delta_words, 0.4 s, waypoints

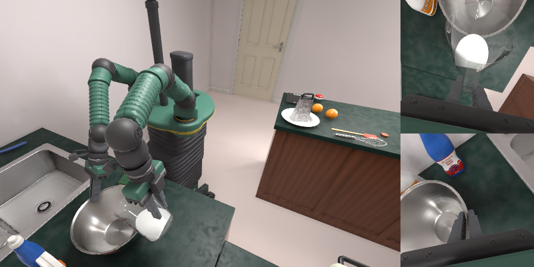R -419 645 431, -14 85 -51, -78 22 59, 9. L -114 491 292, 18 98 -6, 37 -1 93, 22. Base. Camera 1672, 0 60 80, 100 -1 0

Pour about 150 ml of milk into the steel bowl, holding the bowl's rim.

R away 1 tipaway 0 close 8 L left 15 down 5 near 14 tipnear 4 tipright 10 close 22 B500500500
